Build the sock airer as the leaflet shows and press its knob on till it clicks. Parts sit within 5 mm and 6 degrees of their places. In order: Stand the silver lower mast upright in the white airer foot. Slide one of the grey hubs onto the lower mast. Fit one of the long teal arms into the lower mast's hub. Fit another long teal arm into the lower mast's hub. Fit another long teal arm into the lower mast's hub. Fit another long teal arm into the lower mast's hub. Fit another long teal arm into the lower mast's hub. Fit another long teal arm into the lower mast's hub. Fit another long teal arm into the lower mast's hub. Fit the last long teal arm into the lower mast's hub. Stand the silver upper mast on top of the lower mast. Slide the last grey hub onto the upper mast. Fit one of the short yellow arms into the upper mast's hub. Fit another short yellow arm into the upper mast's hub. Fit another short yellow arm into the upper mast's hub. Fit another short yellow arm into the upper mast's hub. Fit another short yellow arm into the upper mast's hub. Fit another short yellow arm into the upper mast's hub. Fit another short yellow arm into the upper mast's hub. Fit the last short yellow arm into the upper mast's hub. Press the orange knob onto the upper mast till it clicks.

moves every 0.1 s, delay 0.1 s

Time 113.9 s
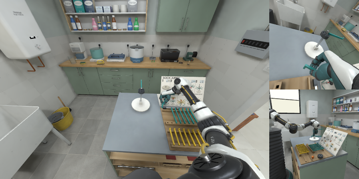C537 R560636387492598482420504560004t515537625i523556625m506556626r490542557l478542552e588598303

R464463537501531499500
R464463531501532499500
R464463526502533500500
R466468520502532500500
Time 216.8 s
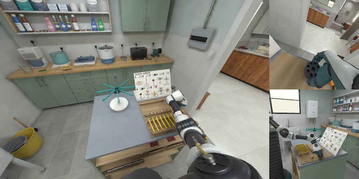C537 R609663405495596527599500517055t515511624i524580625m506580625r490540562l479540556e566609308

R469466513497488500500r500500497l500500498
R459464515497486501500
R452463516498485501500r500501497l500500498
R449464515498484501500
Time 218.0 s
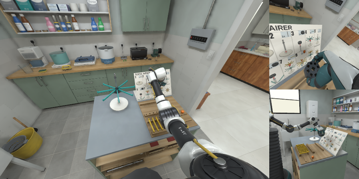C537 R549618422481597512568504573055t515510624i524580626m506580625r490542556l478542551e540599322

R445464502500484501500
R445463501500484501500
R446463499501484502500
R446463497501484502500
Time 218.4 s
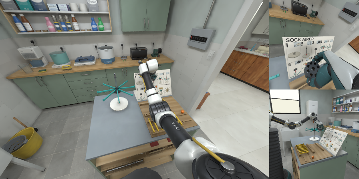C537 R528606423478597507552505586054t515510624i524580626m506580625r490542556l478542551e530593325

R446463496501484502500
R446464495501484502500
R446464493502483501500
R446465492502483501500
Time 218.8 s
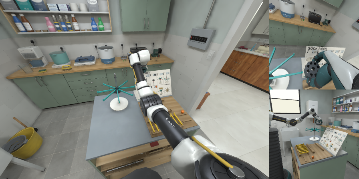C537 R502589422474596502526505596054t515510624i524580626m506580625r490542556l478542551e515580327

R445465491502483502500
R446469489502483502500
R449473488503484501500
R454481489503485501500
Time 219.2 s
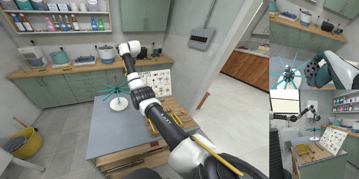C537 R479576419472596498501502600054t515510624i524580626m506580625r490542556l478542551e505568326

R461489490502485501500
R467498492501486500500
R476505494501489500500
R485508496501493500500
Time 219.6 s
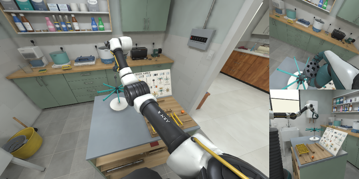C537 R465573416473596495482500598054t515510624i524580626m506580625r490542556l478542551e502563325

R494508497
R499504498
R500500498
hold
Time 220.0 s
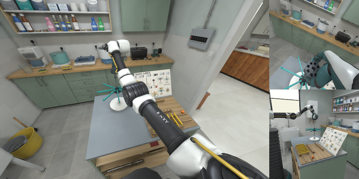C537 R461576415473596494476500597054t515510624i524580626m506580625r490542556l478542551e501564325

hold
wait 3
R500498497
hold
hold
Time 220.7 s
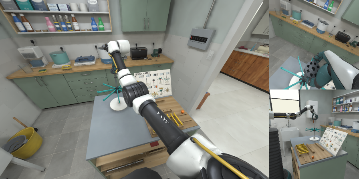C537 R461576415473596494476499597054t515510624i524580626m506580625r490542556l478542551e501564325

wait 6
R500499499
R500501499500499500500
R500502499501498499500
R500503499
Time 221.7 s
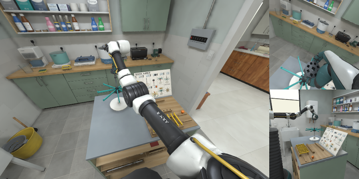C537 R461577415473596494475499597054t515510624i524580626m506580625r490542556l478542551e501564325

R499503498500500500500
R499503498
R500503498
R500503498
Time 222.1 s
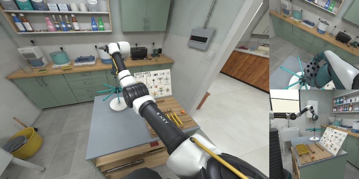C537 R461579416473596494475499597054t515510624i524580626m506580625r490542556l478542551e501565325

R500503498
R500503498
R499503497
R499503498
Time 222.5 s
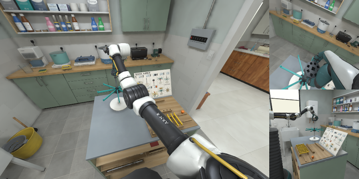C537 R461581416473596494475499597054t515510624i524580626m506580625r490542556l478542551e501567324

R499503498
R500504498
R500504498
R500503498
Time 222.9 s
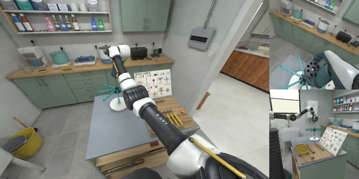C537 R461584416473596494475499597054t515510624i524580626m506580625r490542556l478542551e501569324

R500503498
R500503498
R499503498
R499503498
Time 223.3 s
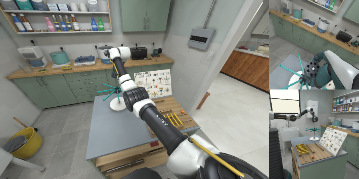C537 R461586416473596494475499597054t515510624i524580626m506580625r490542556l478542551e501570324

R499503497
hold
hold
hold
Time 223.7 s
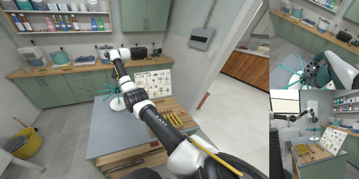C537 R461587416473596494475499597054t515510624i524580626m506580625r490542556l478542551e501572324

R500498498t500507500i500497500m500496500
R500499498t500501500i500499500m500499500
Rt500498500i500502500m500502500
Rt500496500i500504500m500504500
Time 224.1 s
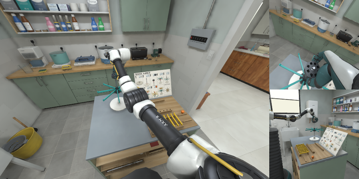C537 R461588416473596494475499597056t515509624i524580626m506580626r490542556l478542551e501572324

Rt500493500i500509500m500509500r500499502l500499502
Rt500495500r500499504
R499494498t500498500i500504500l501498505
R499489498t500501500r500499506l501499503
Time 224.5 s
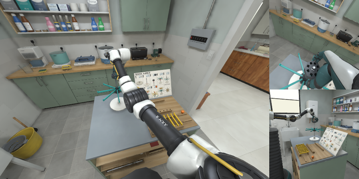C537 R461587416473596494475499597071t515503624i524589626m506589626r490541559l478540554e501572324

R500483498
R500480498r500500504l500500502
R500481498r500500502
R499484498r500500502l500500502
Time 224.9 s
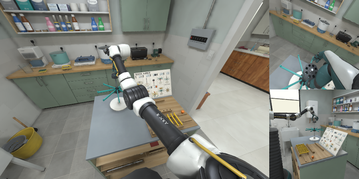C537 R461580416473596494475499597070t515504624i524589626m506590626r490540564l478540557e501566325

R499489498l500500502
R499493498
Rl501500501
R500497498
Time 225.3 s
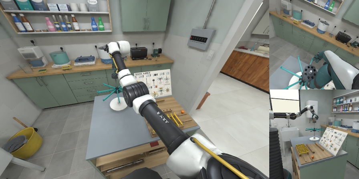C537 R461578416473596494475499597070t515504624i524589626m506590626r490540566l479539559e501564325

hold
hold
R504494496500502500500t500506500i500495500m500494500
R509491495500505500500t500512500i500489500m500488500
R518492494500508500500t500512500i500489500m500488500
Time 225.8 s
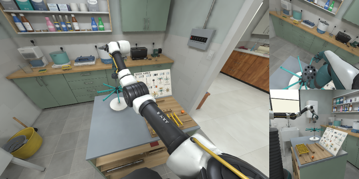C537 R462577415473596494476499597068t515505624i524588626m506588626r490540566l479540559e501564325

R527497492498511500500t500511500i500489500m500487500
R537506491497513500500t500510500i500488500m500487500
R545515489497515499500t500509500i500487500m500487500
R548521488497515498500t500510500i500493500m500494500
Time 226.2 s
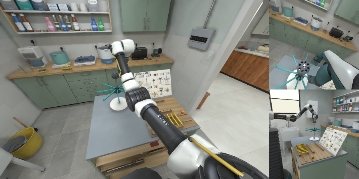C537 R476577413472596497494502600034t515521624i524571626m506569626r490540566l479540559e506578325

R548523487497515498500t500508500i500494499m500495499
R547525485496514498500t500508498i499493499m500493498r500500499
R546526484496514498500t500503500i500497500m500498500r500500501
R546526484497514498500t501510497i499495499m500495498r500500499
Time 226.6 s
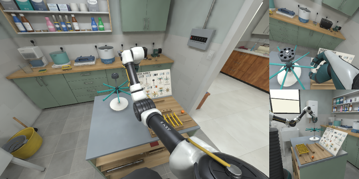C537 R493587408474596498513505599017t515530624i524563625m506562625r490540566l479540559e513590323

R546526483497513497500t500499501i500501500m500502501r500500501
R546526483497513497500
R546526482498513497500m500503501
R545526481498513497500
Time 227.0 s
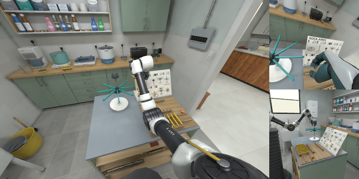C537 R513598401476597500533509594013t516533624i523561625m506561625r490540566l479539559e526603319

R544525480497514497500i500501500
R543525480497514497500
R542525479498513496500
R543525479498514496500
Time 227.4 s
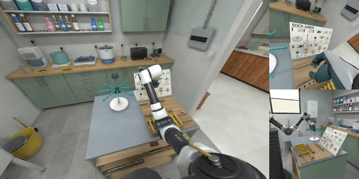C537 R533610393480598501552510585016t515531625i523562625m506562625r490540566l479539559e542613312

R543526478497514496500
R543525478497514495500
R543525477497514495500
R542524476498515495500
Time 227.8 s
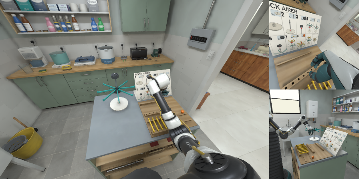C537 R551622385486599501569509572016t515531625i523562625m506562625r490540566l479539559e560618303

R541524476498515495500
R540524476497515495500
R541525475497515495500
R539524474497516495500
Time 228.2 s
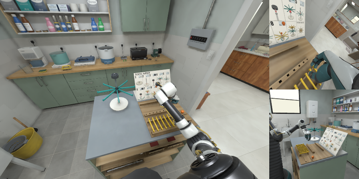C537 R570634375493600500584506555016t515531625i523562625m506562625r490540566l479539559e579616292

R537524474497516495500
R531522476497514495500
R525520479498513496500
R517516484499510498500
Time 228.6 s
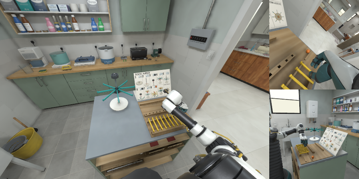C537 R586644364500600496594501534016t515531625i523562625m506562625r490540566l479539559e593610283

R511514489499507499500
R505510495
R500506498500501500500
R499503499
